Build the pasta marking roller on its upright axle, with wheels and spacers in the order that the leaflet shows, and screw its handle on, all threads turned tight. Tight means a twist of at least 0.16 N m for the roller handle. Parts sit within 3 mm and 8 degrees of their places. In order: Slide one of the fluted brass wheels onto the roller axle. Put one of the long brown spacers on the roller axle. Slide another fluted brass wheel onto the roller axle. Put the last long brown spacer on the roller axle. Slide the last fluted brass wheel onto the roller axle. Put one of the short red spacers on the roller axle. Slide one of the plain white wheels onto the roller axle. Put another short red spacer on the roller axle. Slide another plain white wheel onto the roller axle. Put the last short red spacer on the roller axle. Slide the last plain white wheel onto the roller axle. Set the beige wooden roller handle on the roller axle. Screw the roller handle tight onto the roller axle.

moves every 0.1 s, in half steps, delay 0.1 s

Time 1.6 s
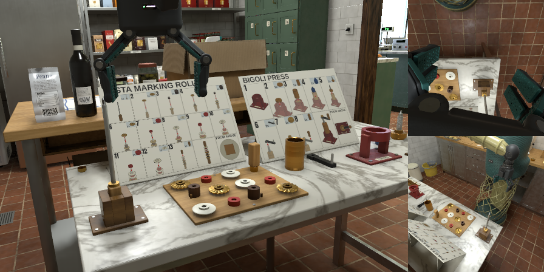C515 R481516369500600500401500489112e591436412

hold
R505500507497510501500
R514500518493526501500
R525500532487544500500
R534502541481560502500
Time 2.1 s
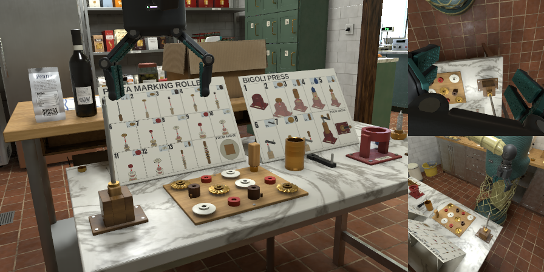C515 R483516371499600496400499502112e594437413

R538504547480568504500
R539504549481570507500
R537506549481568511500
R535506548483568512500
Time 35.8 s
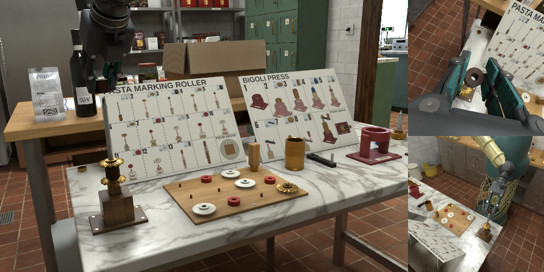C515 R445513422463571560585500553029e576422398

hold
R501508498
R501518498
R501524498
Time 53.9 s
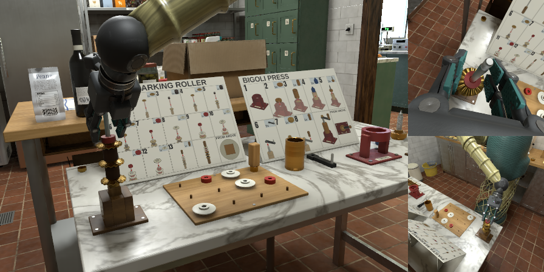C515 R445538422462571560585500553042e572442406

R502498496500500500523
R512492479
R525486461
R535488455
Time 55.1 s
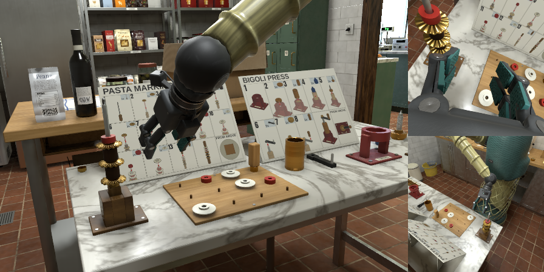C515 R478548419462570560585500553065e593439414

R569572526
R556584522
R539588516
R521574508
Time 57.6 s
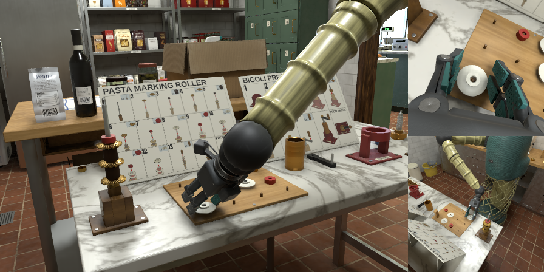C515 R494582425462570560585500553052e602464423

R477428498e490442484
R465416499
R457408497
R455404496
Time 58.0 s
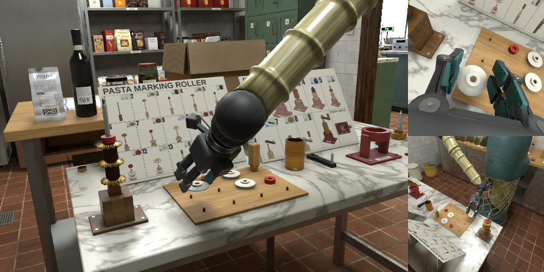C515 R489567425462570560585500553052e601452420

R453404497
R451404496
R451406496e482438469
R453406497
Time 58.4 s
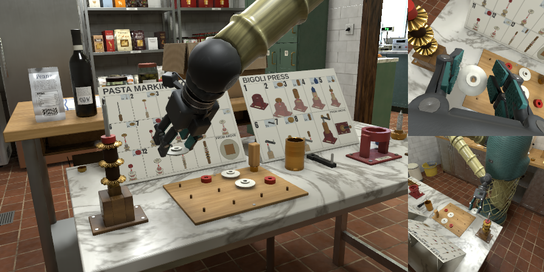C515 R479545424462571560585500553052e598438415

R451404496
R448408497
R444410496
R440416496
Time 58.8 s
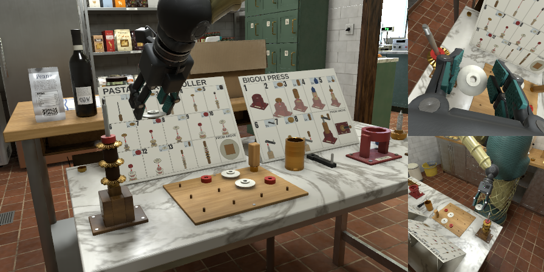C515 R468525424463571560585500553052e594427408

R436426496
R434458495
R437490497
R445510498
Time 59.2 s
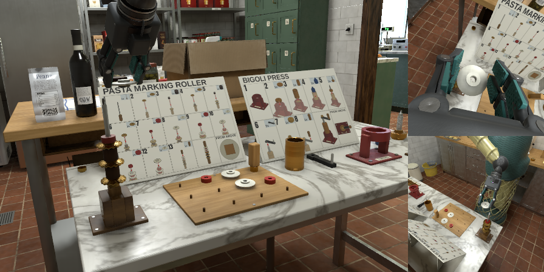C515 R455510423463571560585500553052e586423403

R457518497
R477514498
hold
hold
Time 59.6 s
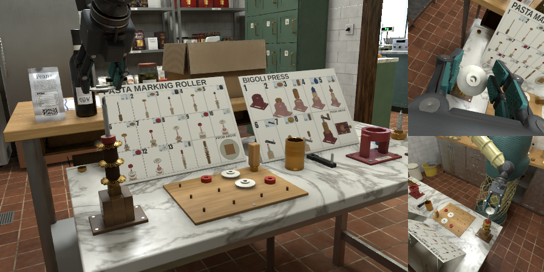C515 R445513422463571560585500553052e577427401

hold
R501508498
R501518498
R500522500
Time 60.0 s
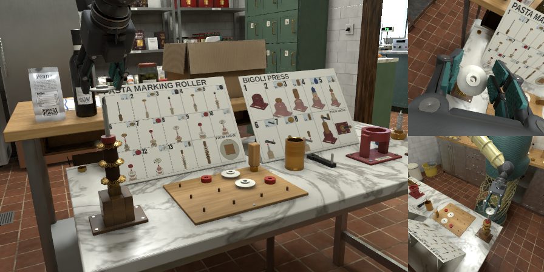C515 R445514422462571560585500553052e578427402

R500524500
R500530500
R500540500
R500558500
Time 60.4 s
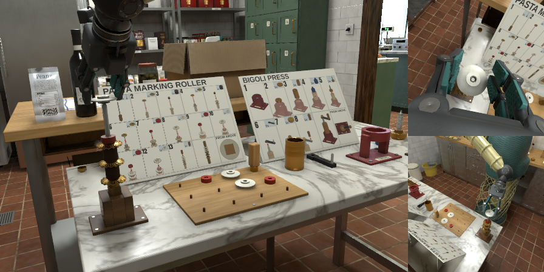C515 R445519422462571560585500553052e576430402

R500568500
R500560500
R501542498
R501522498
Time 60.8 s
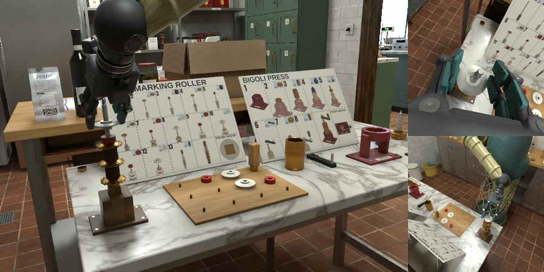C515 R445532422462571560585500553052e573437404

R501508498500500500514
R500502500
hold
hold
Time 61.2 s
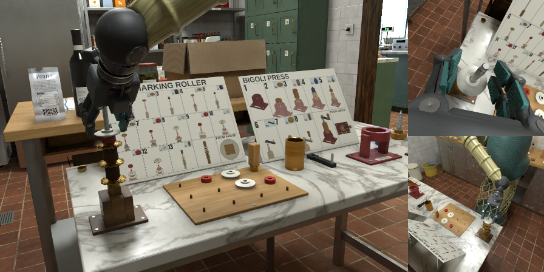C515 R445536422462571560585500553065e572439405

R502496496
R515490478e505480494
R527486457
R537486440
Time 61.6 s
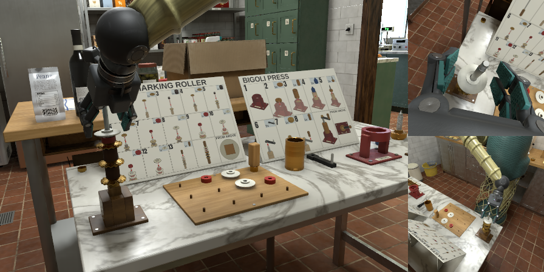C515 R447535420462571560585500553066e573437404

R544492441
R548502470
R553510505
R560516542
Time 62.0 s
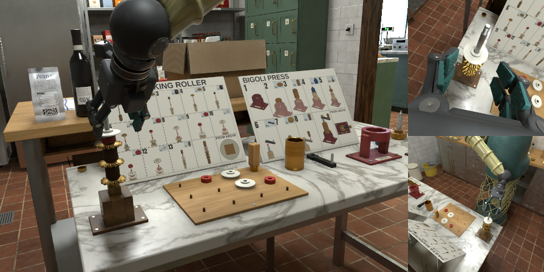C515 R456533410462570560585500553066e577431404

R565520569
R562522583
R558522587
R555520588e558508523
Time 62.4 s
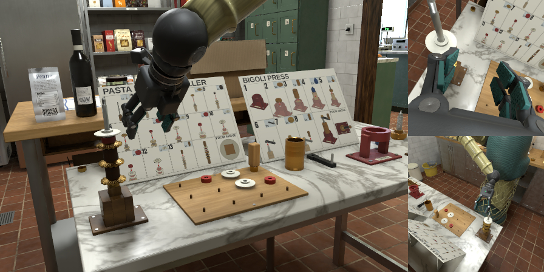C515 R469537423462570560585500553066e591433410

R554522588
R552524587
R552532587
R550540586
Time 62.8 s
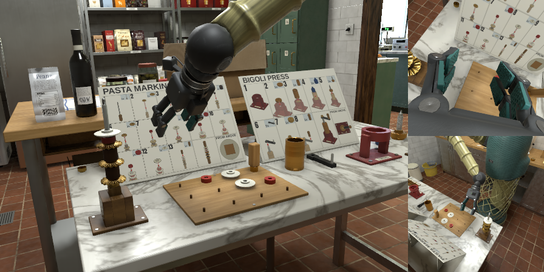C515 R481542442462571560585500553066e603436415

R546548580500500500475
R543560573
R536570564
R528584549
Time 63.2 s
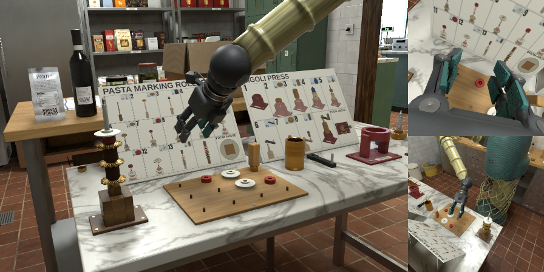C515 R491553460462571560585500553046e612445420

R521588534
R512576517
R504554506e492540507
R500528500
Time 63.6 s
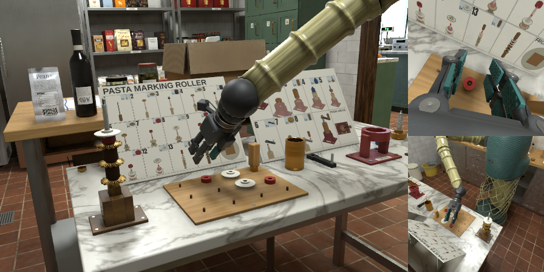C515 R496571468462571560585500553041e614459425

hold
hold
hold
R500518500
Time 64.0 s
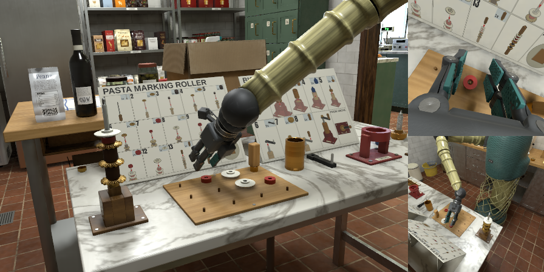C515 R496574468462571560585500553041e613461425

R500534500
R501540498
R500534500
R500520500
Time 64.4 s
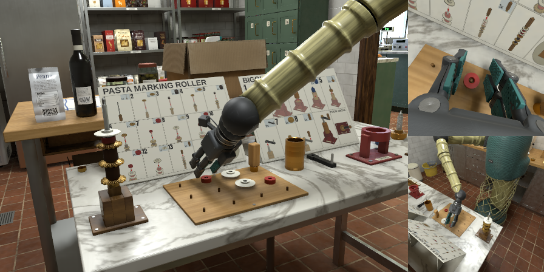C515 R496580468462571560585500553041e613466426

R500508500
hold
hold
R499498497500500500480
